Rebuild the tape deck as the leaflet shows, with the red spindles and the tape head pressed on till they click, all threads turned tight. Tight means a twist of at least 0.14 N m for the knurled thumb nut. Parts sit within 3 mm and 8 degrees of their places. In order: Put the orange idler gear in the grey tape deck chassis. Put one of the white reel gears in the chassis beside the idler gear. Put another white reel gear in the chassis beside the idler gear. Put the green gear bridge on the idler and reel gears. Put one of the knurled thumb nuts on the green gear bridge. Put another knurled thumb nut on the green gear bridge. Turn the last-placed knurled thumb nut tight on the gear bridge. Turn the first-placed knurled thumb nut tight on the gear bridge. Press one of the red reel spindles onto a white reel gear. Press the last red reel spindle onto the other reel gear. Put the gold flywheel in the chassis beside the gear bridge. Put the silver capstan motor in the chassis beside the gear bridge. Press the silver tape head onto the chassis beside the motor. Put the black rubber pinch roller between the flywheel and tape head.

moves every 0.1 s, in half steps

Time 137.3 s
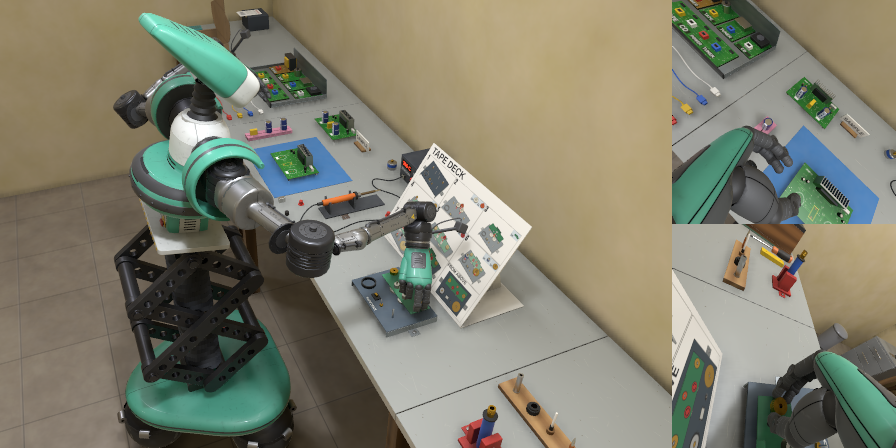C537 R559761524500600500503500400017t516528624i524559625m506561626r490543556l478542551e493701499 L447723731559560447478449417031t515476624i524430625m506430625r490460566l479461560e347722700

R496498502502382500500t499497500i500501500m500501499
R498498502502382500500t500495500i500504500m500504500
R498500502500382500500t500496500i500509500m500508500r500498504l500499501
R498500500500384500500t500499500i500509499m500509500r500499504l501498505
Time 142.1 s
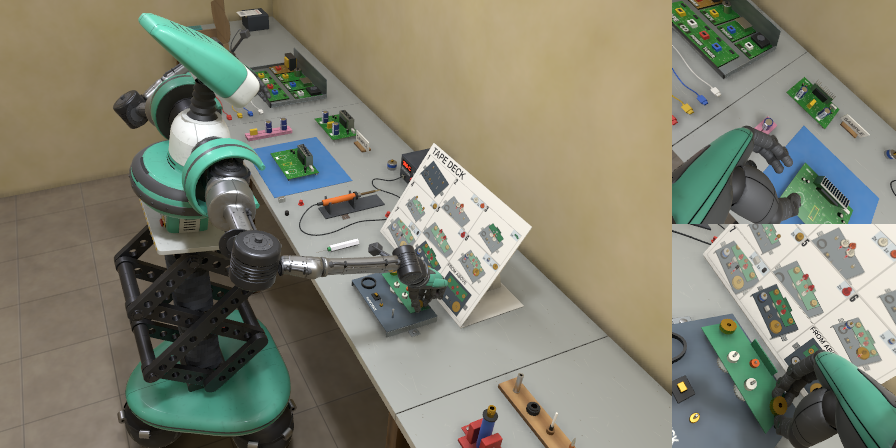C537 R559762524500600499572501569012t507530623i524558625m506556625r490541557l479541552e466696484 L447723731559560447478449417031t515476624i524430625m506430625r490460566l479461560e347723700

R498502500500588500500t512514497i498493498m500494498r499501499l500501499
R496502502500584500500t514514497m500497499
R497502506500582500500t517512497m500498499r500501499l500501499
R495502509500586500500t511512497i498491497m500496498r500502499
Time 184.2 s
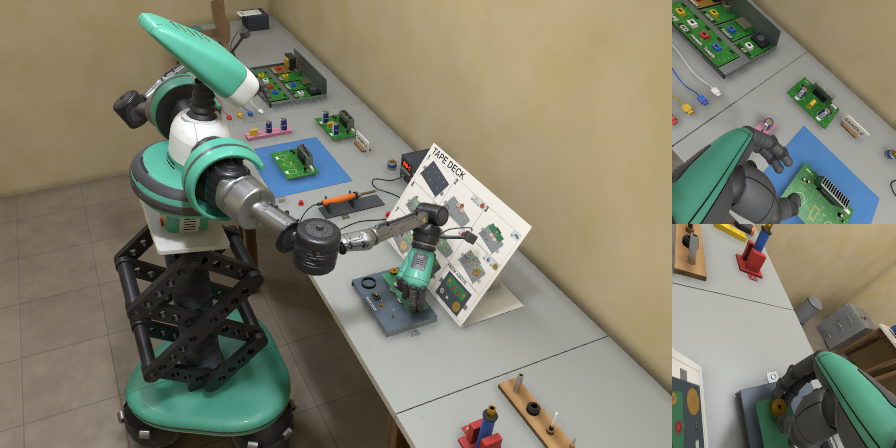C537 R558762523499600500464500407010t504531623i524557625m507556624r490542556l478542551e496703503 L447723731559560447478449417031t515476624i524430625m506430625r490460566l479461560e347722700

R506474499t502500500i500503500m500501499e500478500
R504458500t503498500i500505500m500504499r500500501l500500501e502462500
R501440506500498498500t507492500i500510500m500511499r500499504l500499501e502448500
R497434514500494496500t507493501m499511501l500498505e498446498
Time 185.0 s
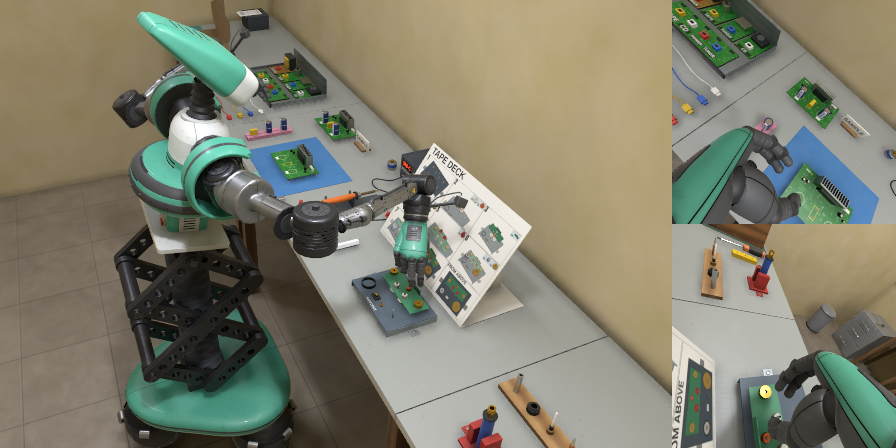C537 R557747534511599501477503403030t514524624i524570625m506569625r490540564l478540555e496691503 L447723731559560447478449417031t515476624i524430625m506430625r490460566l479461560e347722700

R475502583500468496500r500500502l501499503
R467500579499468506500
R460516564497470514500l500500501
R460532546495472516500l500500501
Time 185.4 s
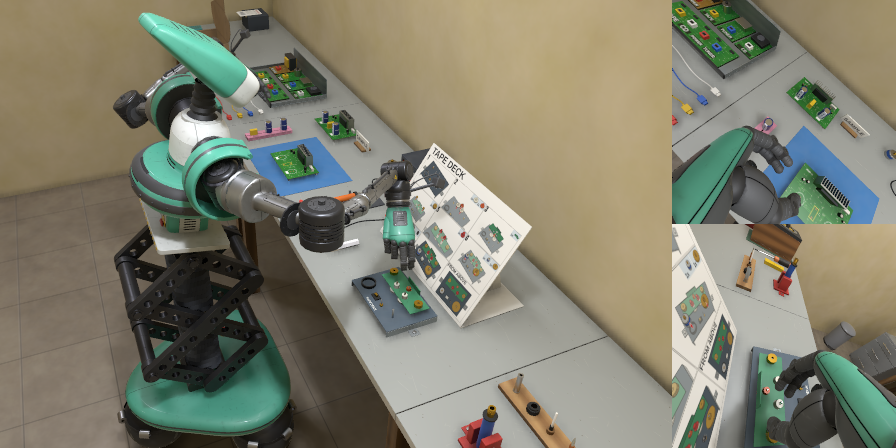C537 R552748549510600502497502400031t515524624i524570625m506569625r490540566l479539558e499690507 L447723731559560447478449417031t515476624i524430625m506430625r490460566l479461560e347722700

R470542525497478514500
R481542510499482510500l500501501
R490528501499490506500
hold
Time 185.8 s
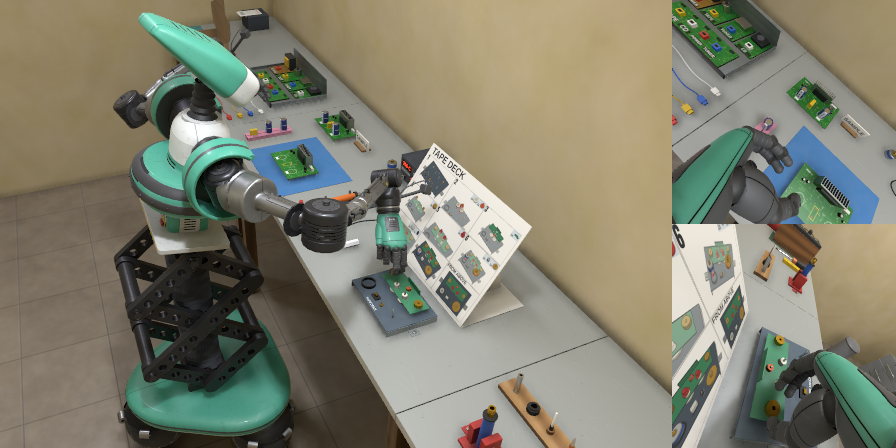C537 R546757553501600500513500401031t515524624i524570625m506569625r490540566l478539559e500692508 L447723731559560447478449417031t515476624i524430625m506430625r490460566l479461560e347722700

hold
R500500500
hold
R500502502
R502504502500498500500
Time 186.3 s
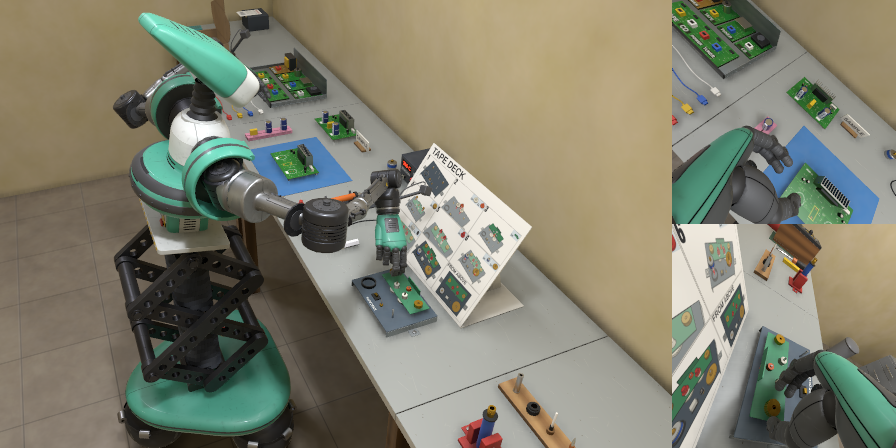C537 R546757553500600500513500401031t515524624i524570625m506569625r490540566l478539560e501692508 L447723731559560447478449417031t515476624i524430625m506430625r490460566l479461560e347722700

R502504502502464500500e484496481
R500502500502424502500
R498500498502398502500
R498500498502390500500
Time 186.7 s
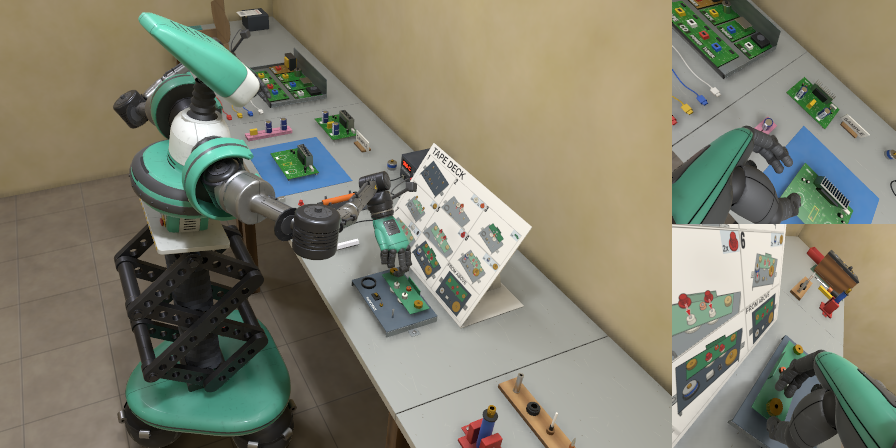C537 R546758554499600500545500411031t515524624i524570625m506569625r490540566l478539560e494693501 L447723731559560447478449417031t515476624i524430625m506430625r490460566l479461560e347722700

R498502500502390498500
R498502500502390498500
R498504500502390500500
R500502498502390500500e402536459
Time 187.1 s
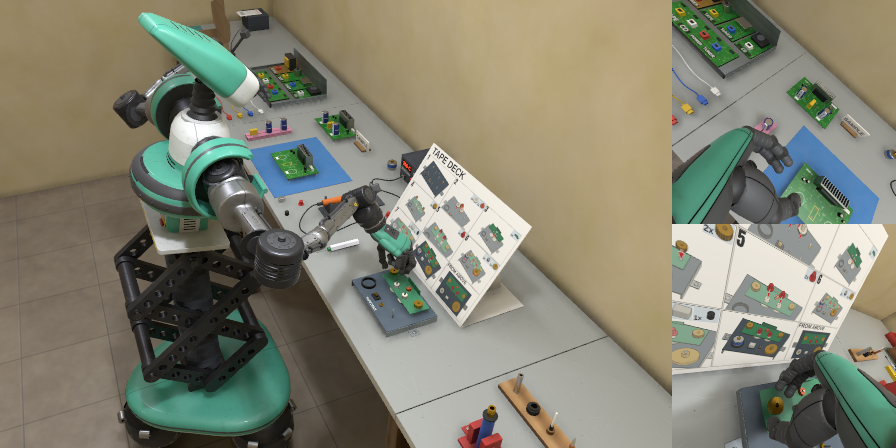C537 R546758554499600500598501478031t515524624i524570625m506569625r490540566l478539560e475700487 L447723731559560447478449417031t515476624i524430625m506430625r490460566l479461560e347722700

R500502498502392500500
R502502500504396500500e448506481
R502504498504400500500
R504502500504406500500
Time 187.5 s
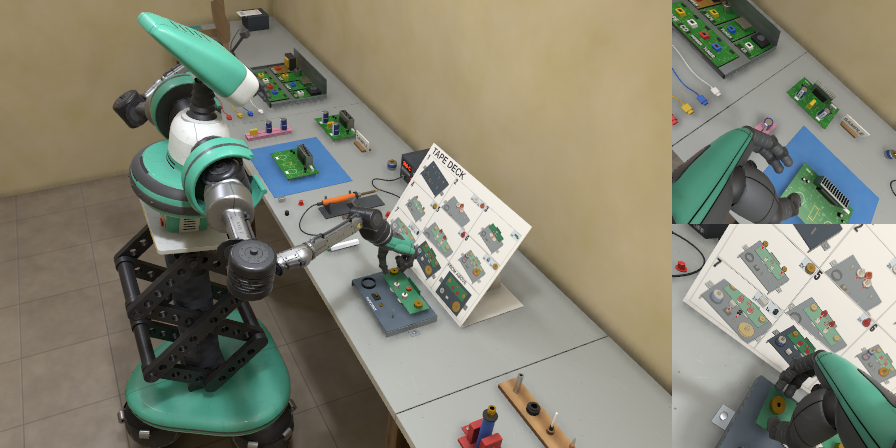C537 R545759554499600499587501550031t515524624i524570625m506569625r490540566l478539560e464702483 L447723731559560447478449417031t515476624i524430625m506430625r490460566l479461560e347722700

R504500500504408500500
R504500500504406500500
R502502500502404500500
R500502502502398500500
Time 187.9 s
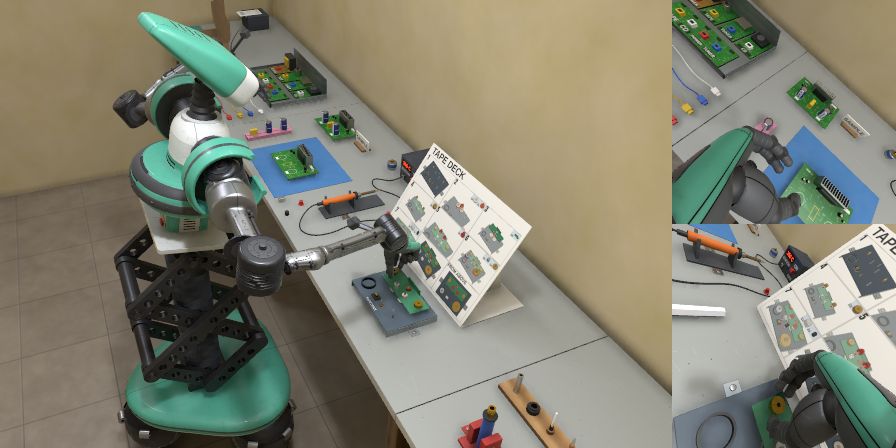C537 R546760553500600499538501592031t515524624i524570625m506569625r490540566l478539560e470700485 L447723731559560447478449417031t515476624i524430625m506430625r490460566l479461560e347722700

R500502502502398500500
R500500502502428500500
hold
R498500500500494500500
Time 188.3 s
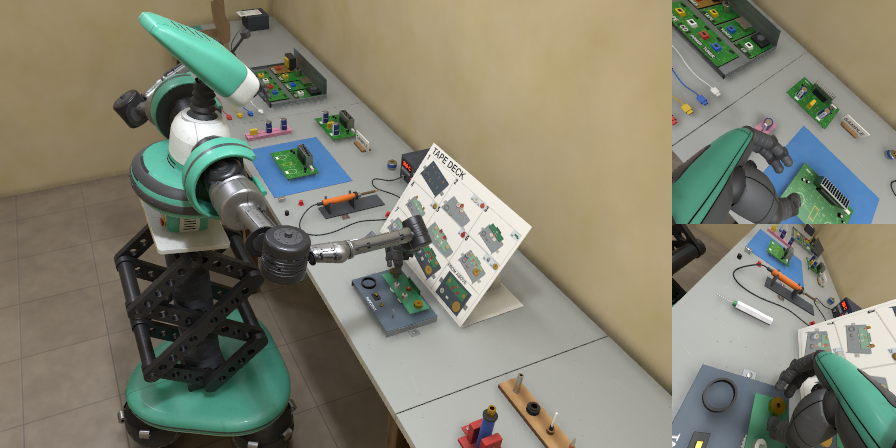C537 R546760554500600500489500599031t515524624i524570625m506569625r490540566l478539560e481698490 L447723731559560447478449417031t515476624i524430625m506430625r490460566l479461560e347722700

hold
R500500500
hold
R500504500
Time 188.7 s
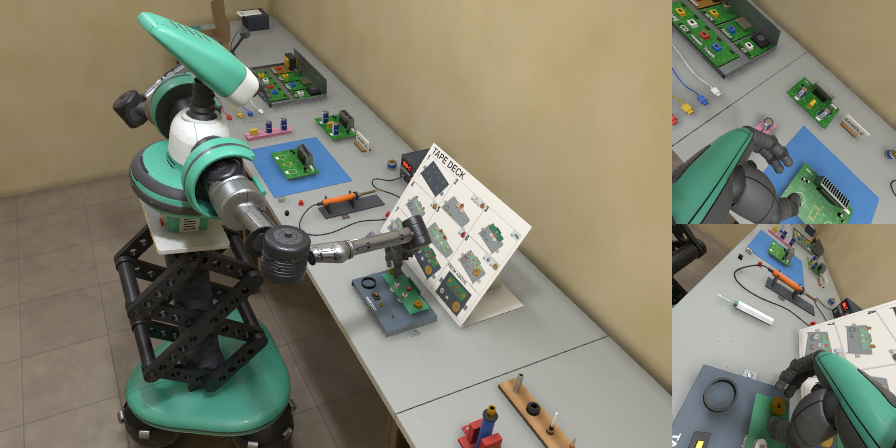C537 R546760554500600500489500599031t515524624i524570625m506569625r490540566l478539560e481698490 L447723731559560447478449417031t515476624i524430625m506430625r490460566l479461560e347722700

R498508498
R498510498
R498508498
R500504500
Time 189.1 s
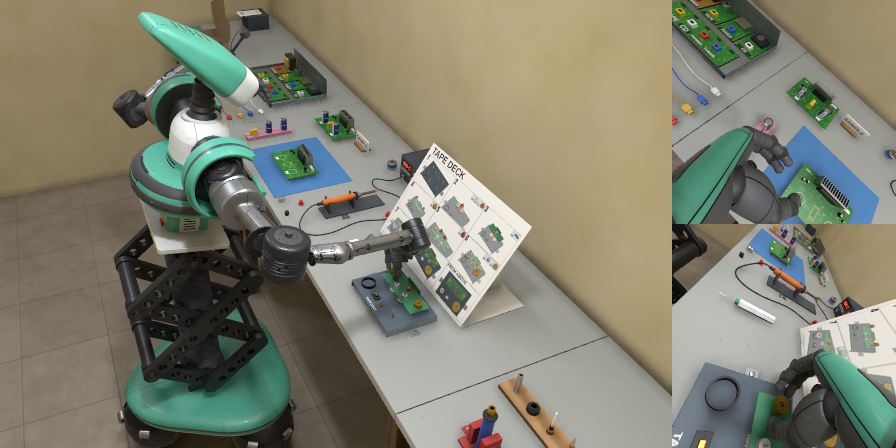C537 R546762554500600500489500599031t515524624i524570625m506569625r490540566l478539560e481698490 L447723731559560447478449417031t515476624i524430625m506430625r490460566l479461560e347722700

hold
hold
Rt500504500i500496500m500496500
hold
Ri500496500
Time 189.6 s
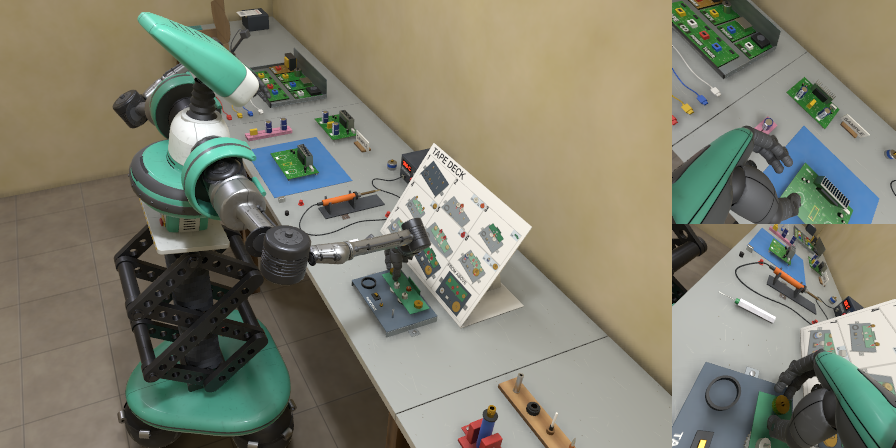C537 R546762554500600500489500599026t515525624i524567625m506566625r490540566l478539560e481698490 L447723731559560447478449417031t515476624i524430625m506430625r490460566l479461560e347722700

Rt500504500i500496500m500496500
Rt500504500i500496500m500496500
Ri500496500
Rt500504500i500496500m500496500
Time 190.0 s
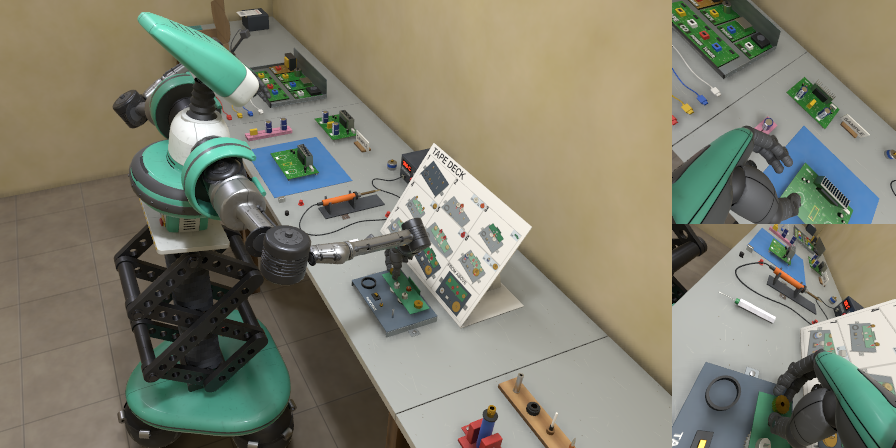C537 R546762554500600500489500599018t515529624i524562625m506562625r490540566l478539560e481698490 L447723731559560447478449417031t515476624i524430625m506430625r490460566l479461560e347722700

Rt500504500i500496500m500496500
Rt500505500i500496500m500499500
Rt500502500i499500500
Rt500508498i499498499m500497499r500500499l500500499
Rt501513496i499495498m500494498r500500497l501500497
R500502500500520500500t501515495i499493498m500493497
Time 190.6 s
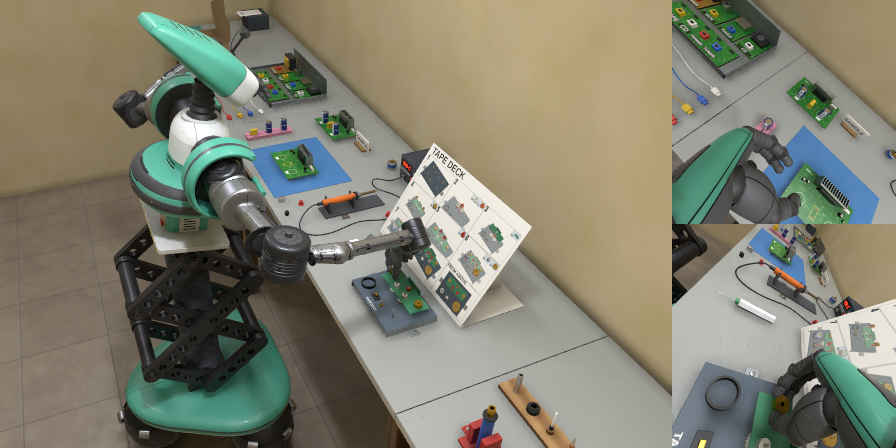C537 R546762554500600500490500600014t515531624i524560625m506560625r490540564l479539558e481698490 L447723731559560447478449417031t515476624i524430625m506430625r490460566l479461560e347722700

R500502500500564500500r500500497
R500502502500598500500t501515496i499493498m499492497r500500497l501500498
R500502502500604500500t502515496l501500498e429514472
R502502502500598498500t503515496r500500497l500500498
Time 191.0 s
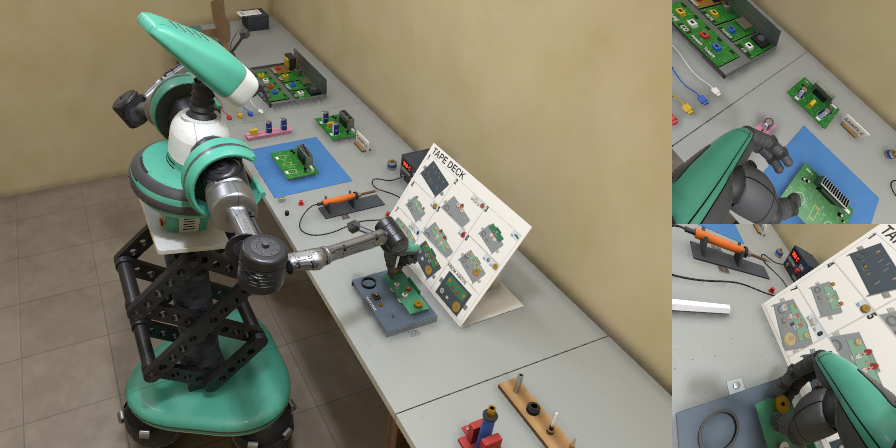C537 R546762554499600499550501586013t513531624i524559625m506560625r490540561l479539555e470700485 L447723731559560447478449417031t515476624i524430625m506430625r490460566l479461560e347722700

R504502502500594498500t504515496r500500497l500500498
R504502500500592500500
R502502500500592500500m500494497r500501497l500501498e498502500
R504502500498596498500
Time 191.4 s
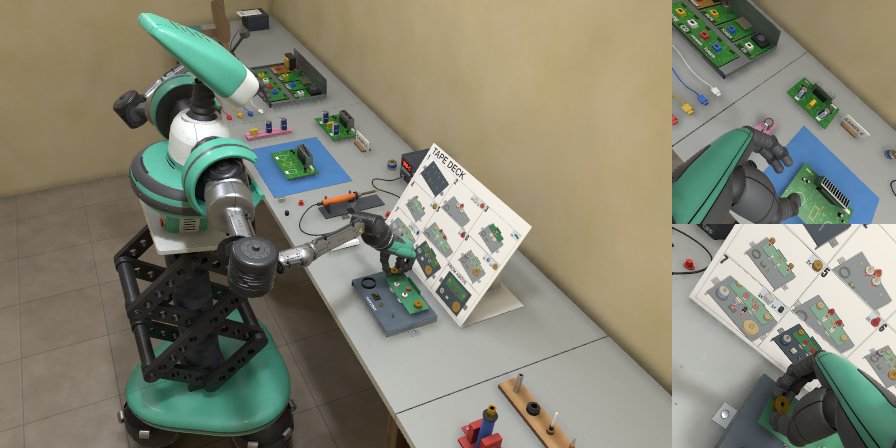C537 R546762554499600500592501539013t514531624i524558625m506559625r490540558l479540553e465700484 L447723731559560447478449417031t515476624i524430625m506430625r490460566l479461560e347722700

R504502498498600498500
R504502498498608498500t505516495i498495498r500501499l500501499
R504502496498614498500
R504502496498618498500e603484555
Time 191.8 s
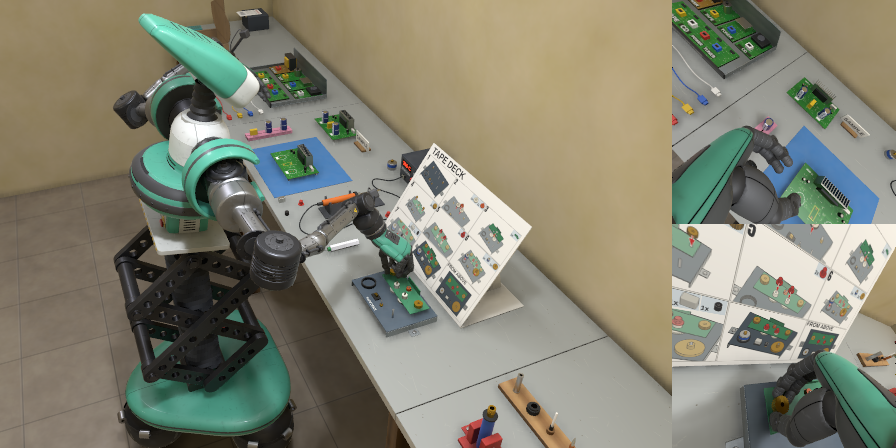C537 R546762554500600501594501465013t514530624i524559625m506559624r490541557l478541552e476700488 L447723731559560447478449417031t515476624i524430625m506430625r490460566l479461560e347723700

R504502496496620498500t505516495m500494498r500501499l500501499
R502500496496620500500e599478574
R502500496496618500500
R502500496496618500500
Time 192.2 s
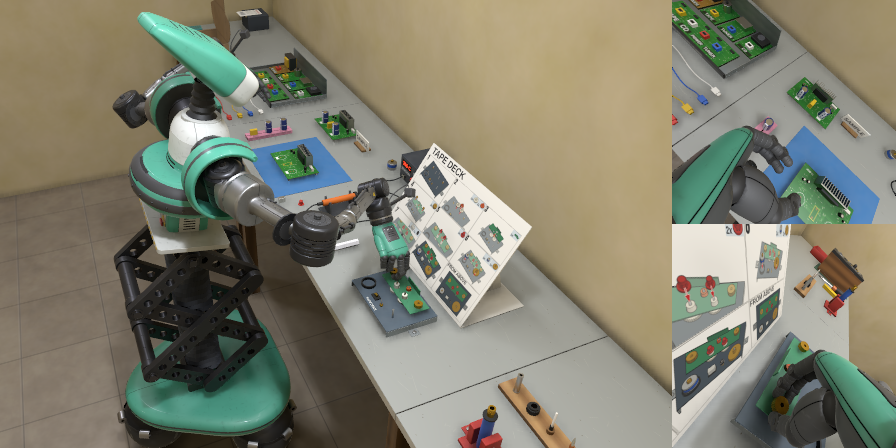C537 R546762553500600501537501407014t516530625i524558625m506558625r490542556l478542551e495696502 L447723731559560447478449417031t515476624i524430625m506430625r490460566l479461560e347722700

R500500496496614500500e556496563
R500500496498578500500
R500498498498534500500
hold
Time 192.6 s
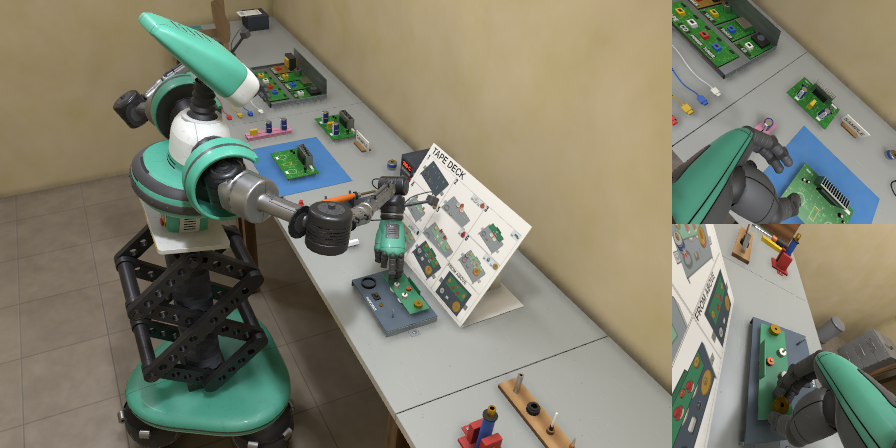C537 R546762553500600500493500400014t516530625i524559625m506559625r490542556l478542551e502696510 L447723731559560447478449417031t515476624i524430625m506430625r490460566l479461560e347722700

hold
R502494500t501513497i499495499m500496499r499501500
R502490504500494500500t500505499i500498500m500499500r500501500
R502490504500456500500t500499500i500500499m500500499r500499500
R500492502502412500500t500498500i500501499m500500499r500499500
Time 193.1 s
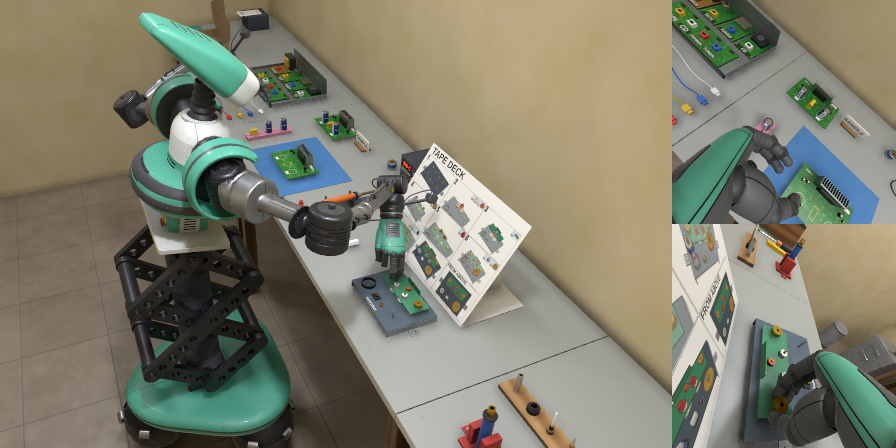C537 R546761554500600500505500400015t516530625i524560625m506561626r490542556l478542551e502696509 L447723731559560447478449417031t515476624i524430625m506430625r490460566l479461560e347722700

R498496500502388502500t500497500i500502500m500500499
R498498500502382500500t500497500i500503500m500501499
R498500500500382500500t500495499i500505500m500506499r500500501l500500501
R498500500500382500500t500497500i500506500m500508500r500500503l500498504
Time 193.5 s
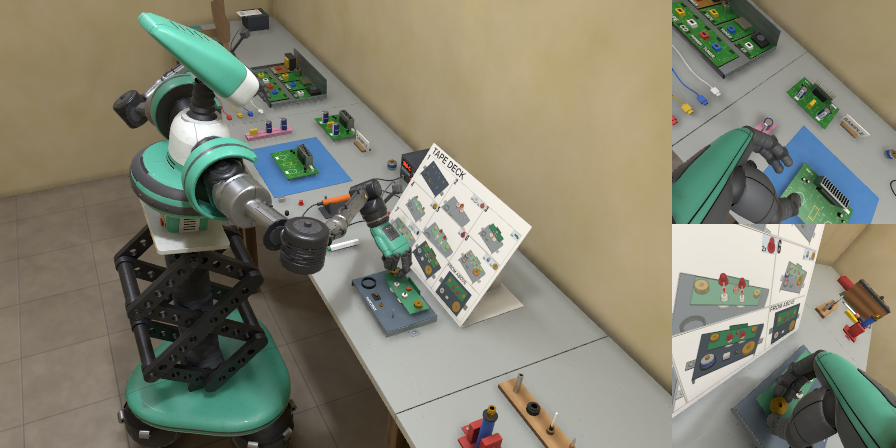C537 R546761554500600500576500435022t516526624i524563625m506563625r490542556l478542551e488698495 L447723731559560447478449417031t515476624i524430625m506430625r490460566l479461560e347722700

R496502498502384500500t499499500r500499503l500499503
R496502498502384500500m500502500r500499507l500499504e393516447
R498502498502388500500i500501500r500499505
R500502500502394502500m500499500r500500504l501498504
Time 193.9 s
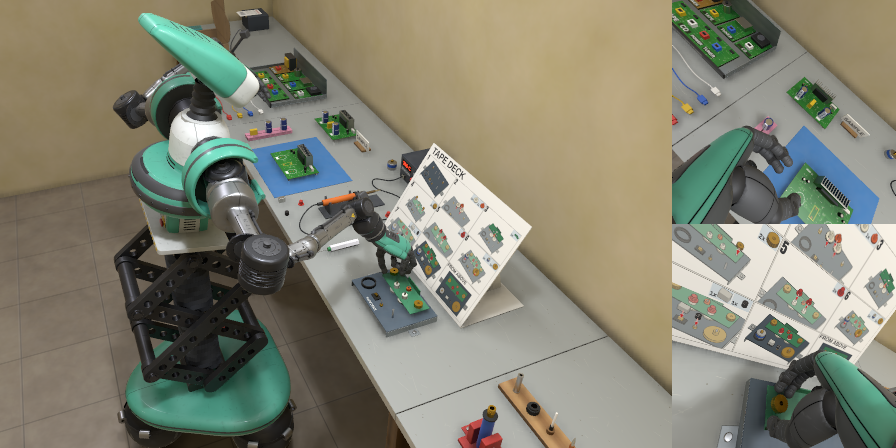C537 R545761554500600499600500501028t515525624i524567625m506569625r490540562l478541555e468700485 L447723731559560447478449417031t515476624i524430625m506430625r490460566l479461560e347723700

R502502498504402502500r500500502
R502504498504410502500r500500502l501499503
R502502498504414500500r500500502
R502502500502412500500
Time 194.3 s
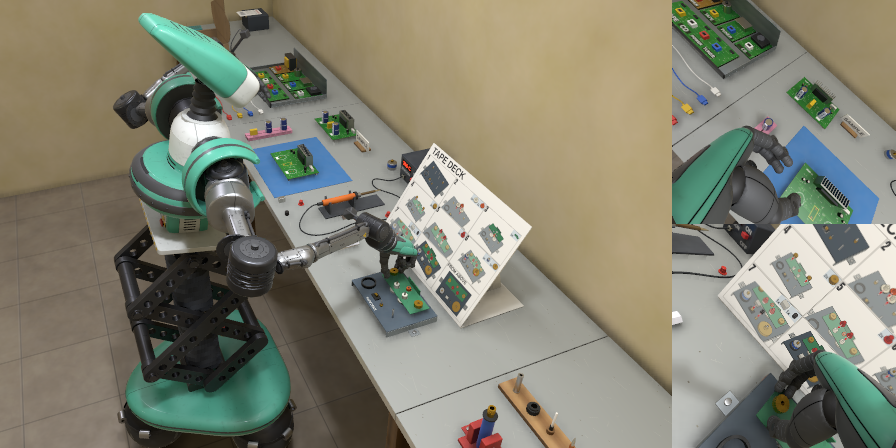C537 R545761553500600499577501563028t515525624i524568625m506568625r490540565l479539559e465700484 L447723731559560447478449417031t515476624i524430625m506430625r490460566l479461560e347723700

R502500500502410500500
R502502502502404502500
R500502502502394502500
R500502502504406500500
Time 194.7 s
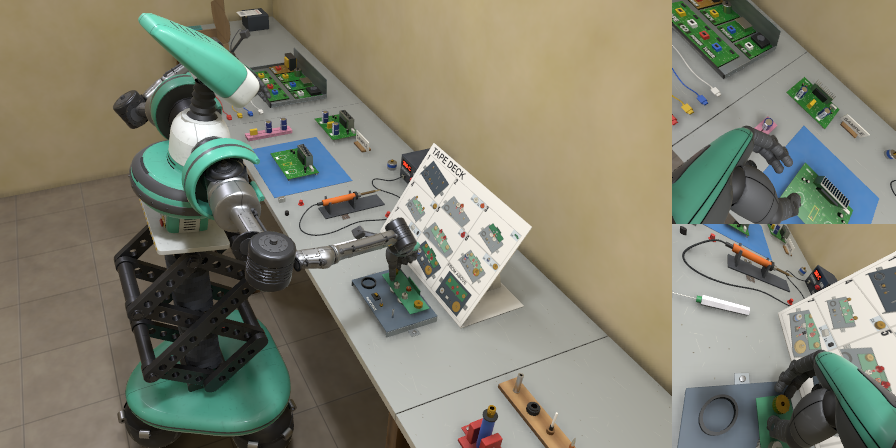C537 R546762553500600499523501597028t515525624i524568625m506568625r490540566l479539559e475699488 L447723731559560447478449417031t515476624i524430625m506430625r490460566l479461560e347723700

R500500502502446500500
hold
R498502498500498500500
hold
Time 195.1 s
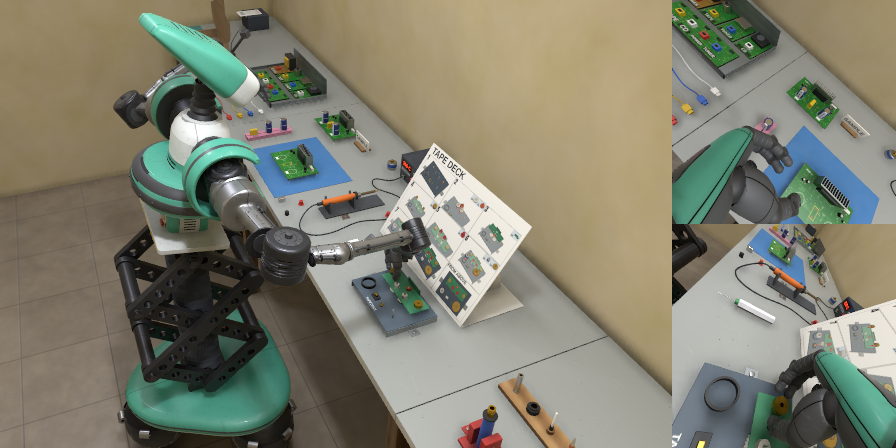C537 R546762554500600500489500599028t515525624i524568625m506568625r490540566l479539559e481699490 L447723731559560447478449417031t515476624i524430625m506430625r490460566l479461560e347723700

hold
Rt500505500i500496500m500496500
hold
Rt500505500i500496500m500496500
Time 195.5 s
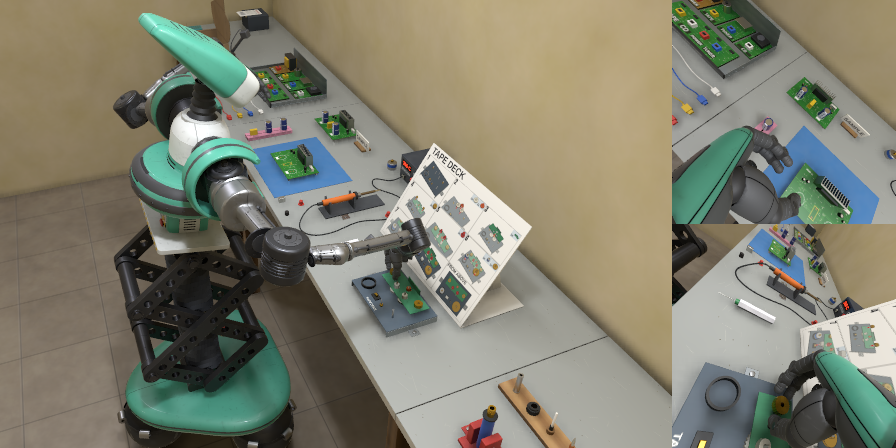C537 R546762554500600500489500599023t515527625i524565625m506565625r490540566l479539559e480699490 L447723731559560447478449417031t515476624i524430625m506430625r490460566l479461560e347723700

Rt500505500i500496500m500496500
Rt500505500i500496500m500496500
Rt500500499i500496500m500495500
Rt500500499i500496500m500498500
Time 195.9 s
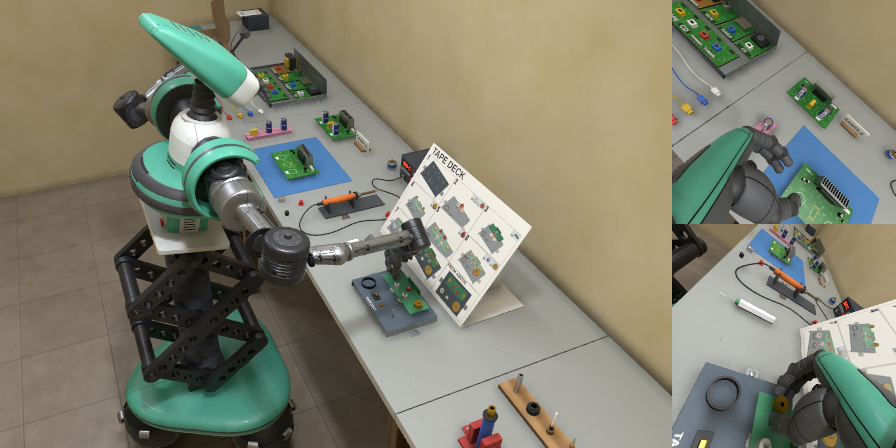C537 R546762554500600500489500599017t515529625i524560625m506561626r490540566l479539559e480699490 L447723731559560447478449417031t515476624i524430625m506430625r490460566l479461560e347723700

Ri500496500m500501500
Rt500502500i499500500m500499500
Rt501508499i499499499m500497499r500500499
Rt501513497i499497498m500494498r500500497l500500498
Rt502516496i499494498m500493497l501500497
R500502500500522500500t501514496r500500497
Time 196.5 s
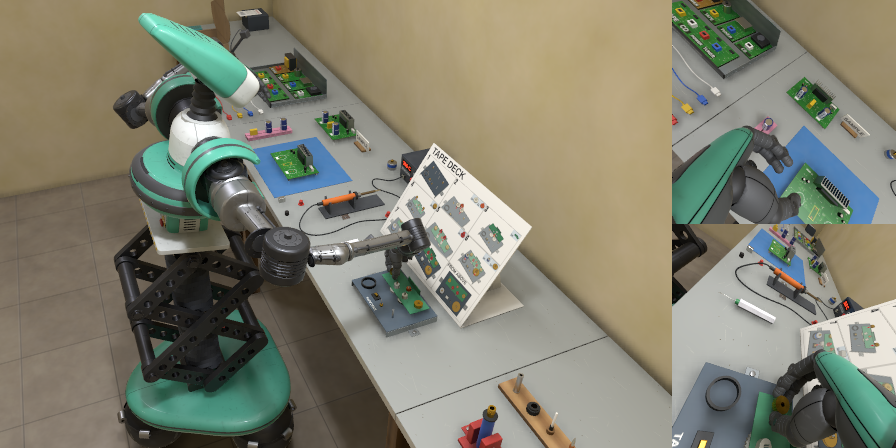C537 R546762554500600500489500599014t515530624i524559625m506560625r490540564l479539558e480699490 L447723731559560447478449417031t515476624i524430625m506430625r490460566l479461560e347723700

R500502502498564500500t501514496i499493498m499492497r500500497l501501497
R500502502498596500500r500500497
R502502500500602500500i499494498r500500497l500500498
R504502500500596498500r500500497l500500498
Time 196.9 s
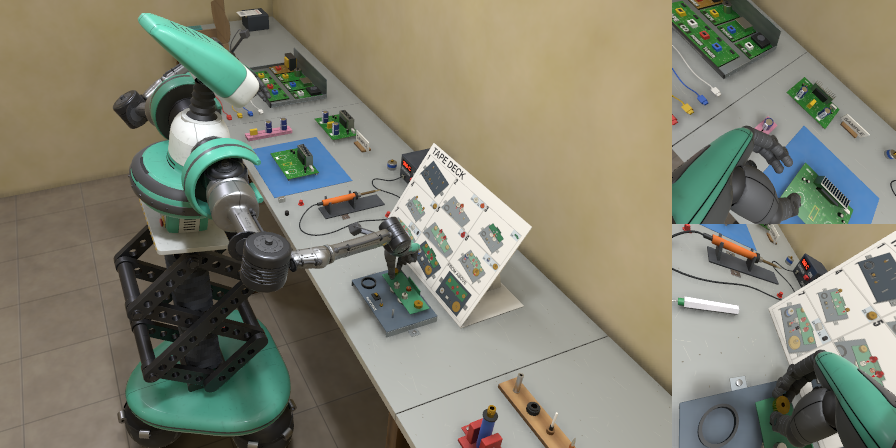C537 R546762554499600499543501590013t514531624i524558625m506560625r490540560l479540555e470699485 L447723731559560447478449417031t515476624i524430625m506430625r490460566l479461560e347723700

R504502500500590498500e465500487
R504502500500588498500t503514496r500501497l500501498
R504502500500590500500
R504502498500594500500
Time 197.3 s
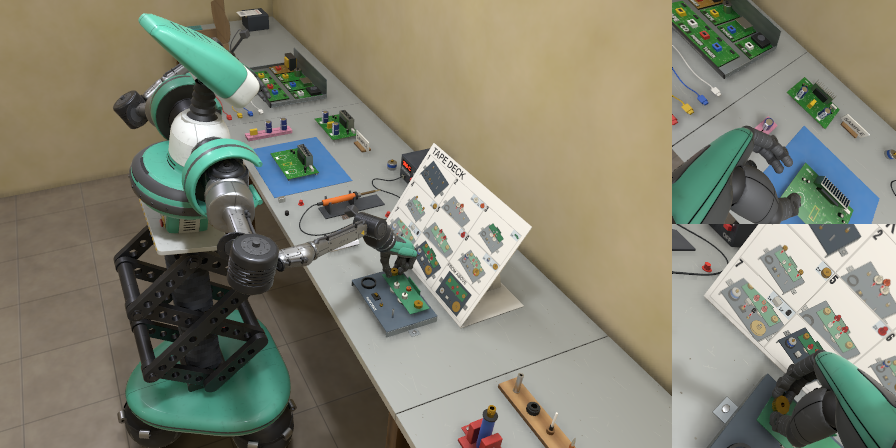C537 R546762554499600500587501548013t514530624i524558625m506559625r490541557l479540552e465699484 L447723731559560447478449417031t515476624i524430625m506430625r490460566l479461560e347723700

R504502498498598498500r499501499l500501499
R504502498498604498500
R504502496498612498500
R504502496498618498500m500494497r500502499e597502550
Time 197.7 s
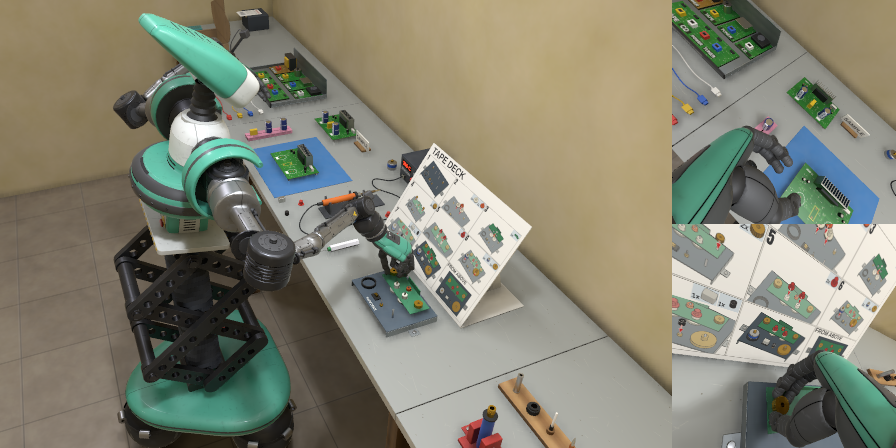C537 R546762554499600501599501489013t515530624i524558625m506559625r490542557l478541551e475699488 L447723731559560447478449417031t515476624i524430625m506430625r490460566l479461560e347723700

R504502496496620498500
R501500494496620498500e599494572
R499500494496620500500
R500500496496620500500
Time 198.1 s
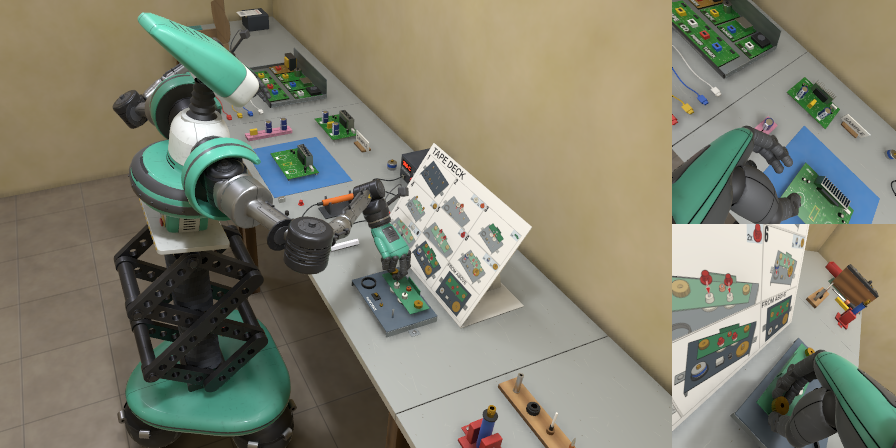C537 R546762553500600501550501413013t515529625i524557625m506558624r490543556l478541551e494699501 L447723731559560447478449417031t515476624i524430625m506430625r490460566l479461560e347722700

R498500496498618500500t500516495i499496499m500495498
R498498496498586500500e536500543
hold
R500498498498510500500
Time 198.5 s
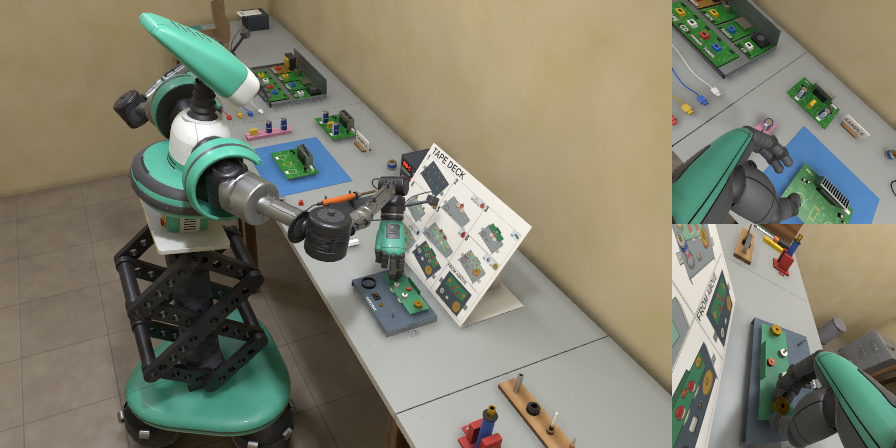C537 R546762553500600500494500400013t514530624i524557625m506559625r490543556l478541551e502699510 L447723731559560447478449417031t515476624i524430625m506430625r490460566l479461560e347722700

hold
hold
hold
R498494500t502514496
R498488504500494502500t501506498i500498499m500498499
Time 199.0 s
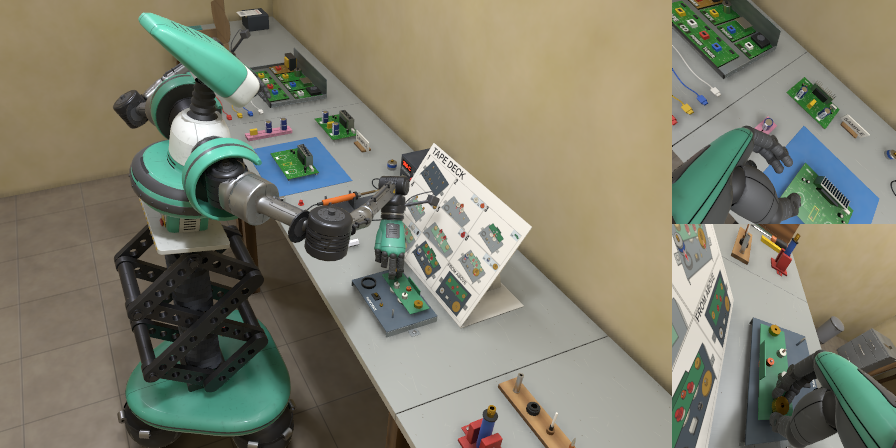C537 R546762553500600500493500400014t514530624i524558625m506560625r490543556l478541551e502699510 L447723731559560447478449417031t515476624i524430625m506430625r490460566l479461560e347722700

R500488504502454502500t500499500i500500499m500500499
R500492502502412500500i500501500m500501500
R496494500502388498500t499497500m500501499
R496498500502384500500t499498500i500502500m500502500
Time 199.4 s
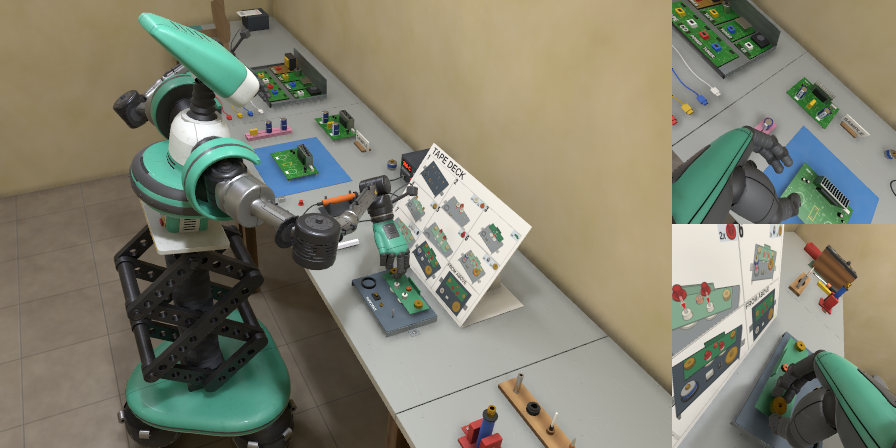C537 R546761554500600500552500414018t514528624i524560625m506562625r490543556l478541551e496699502 L447723731559560447478449417031t515476624i524430625m506430625r490460566l479461560e347722700

R498500500500382500500t500496500i500503500m500503500
R498502500500382500500i499508500m500506500r500498503l500500503
R498500500502382500500t501498500i499508500m500505500r500499503l500499503
R498500498502384500500t501500500i500505500r500498506l501498506
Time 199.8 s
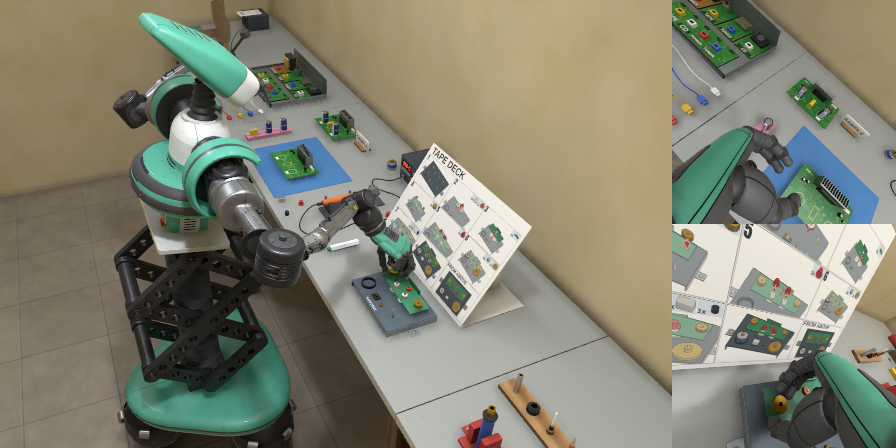C537 R546761554499600499598500481028t514525624i523568625m506567625r490542559l478541554e478699489 L447723731559560447478449417031t515476624i524430625m506430625r490460566l479461560e347722700

R498500498504390500500i500501500r500499503e416502463
R498502498504398502500l500500503
R502502500504404502500r500500502l500500502
R502502500504410500500l500500502
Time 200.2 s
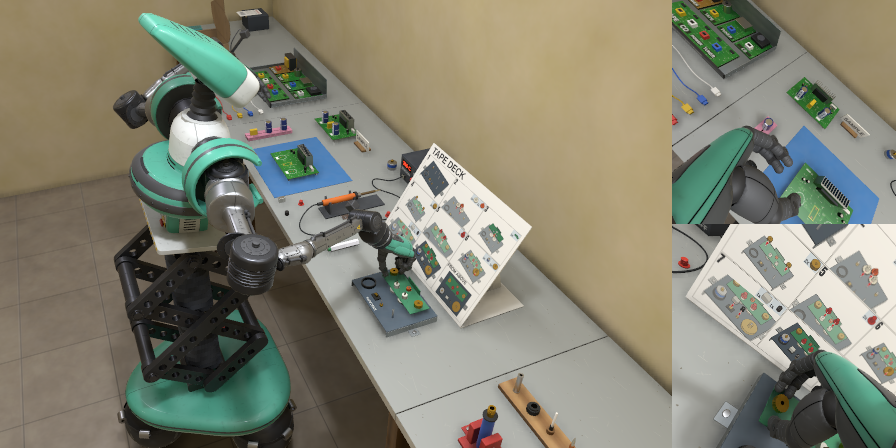C537 R545761554499600499587501550028t515525624i524568625m506568625r490541562l478540558e465699484 L447723731559560447478449417031t515476624i524430625m506430625r490460566l479461560e347723700

R504502498504412500500r500500502
R502502498502412500500r500500502
R502500502502410500500r500500502
R502502502504406500500
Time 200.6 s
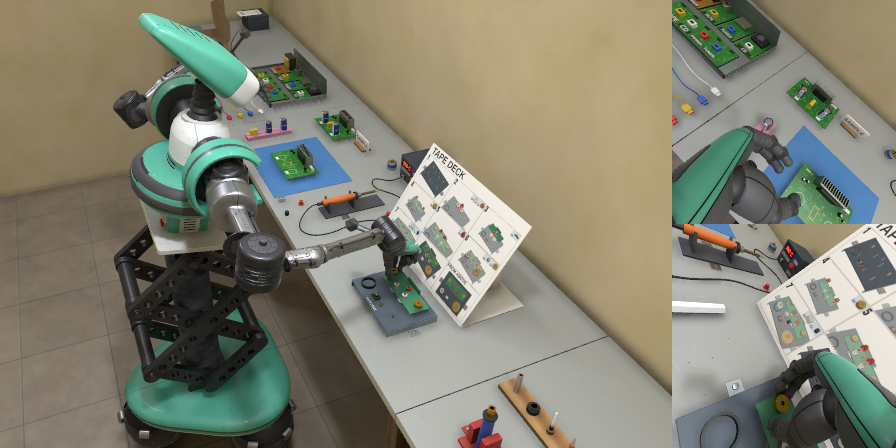C537 R546762553500600499541501591028t515525624i524568625m506568625r490541565l478539559e468698485 L447723731559560447478449417031t515476624i524430625m506430625r490460566l479461560e347723700

R502502502502396500500r500499501
R500502502502404500500r500499501
R500500502502442500500
hold
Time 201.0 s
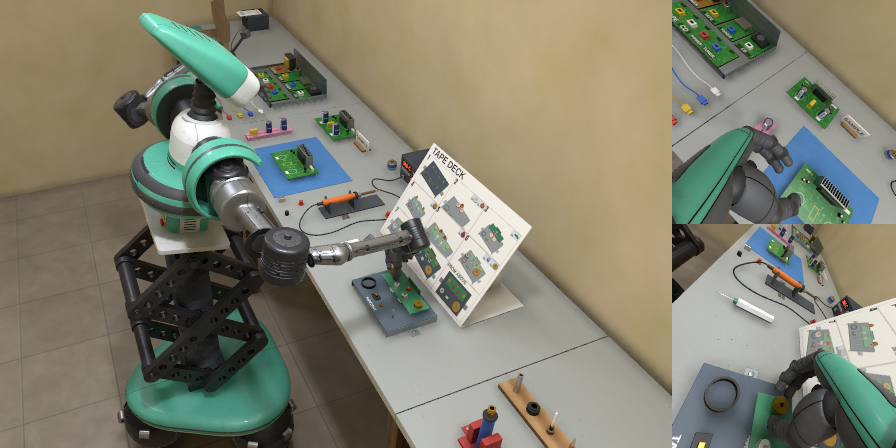C537 R546762554500600500490500599028t515525624i524568625m506568625r490540566l478540559e480699490 L447723731559560447478449417031t515476624i524430625m506430625r490460566l479461560e347723700

hold
hold
hold
Rt500504500i500496500m500496500
Rt500505500
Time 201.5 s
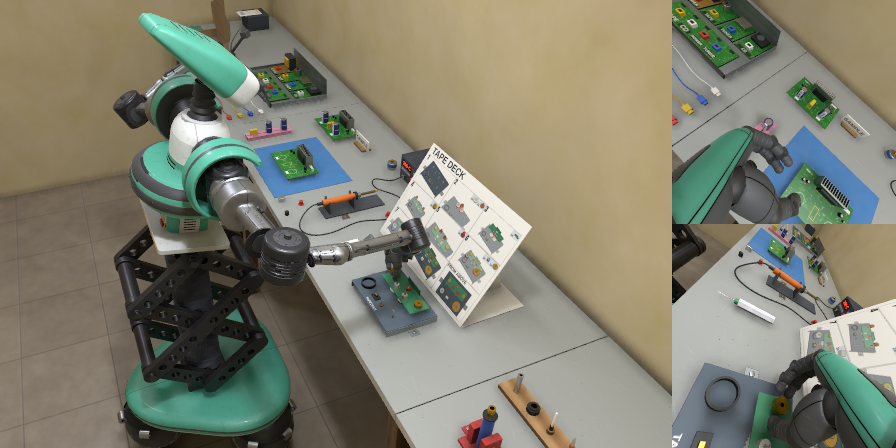C537 R546762554500600500490500599027t515525624i524567625m506567625r490540566l478540559e480699490 L447723731559560447478449417031t515476624i524430625m506430625r490460566l479461560e347723700

Ri500495500m500496500
Rt500505500i500495500m500496500
Rt500499500i500495500m500496500
Rt500499500i500495500m500496500
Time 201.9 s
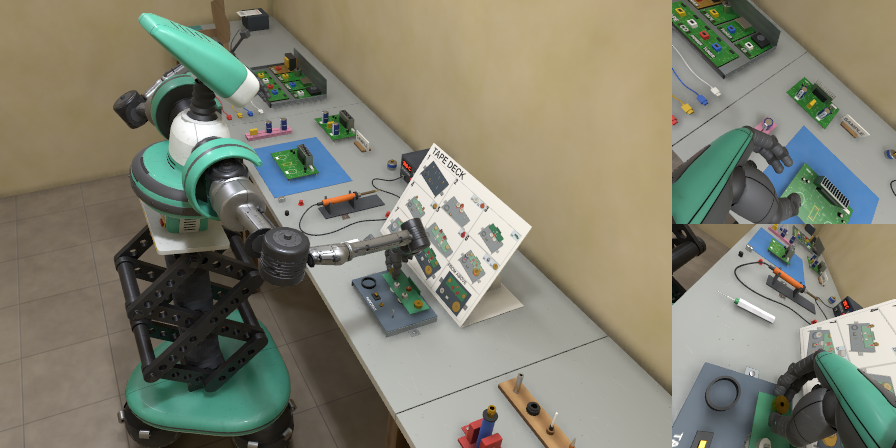C537 R546762554500600500490500599017t515529625i524561625m506562625r490540566l478540559e480699490 L447723731559560447478449417031t515476624i524430625m506430625r490460566l479461560e347723700

Ri500495500m500495500
Rt500504500i500499500m500500499
Rt501510498i499498499m500498499r500500499l501500499
Rt501516496i499496498m500496498r500500497l501500497
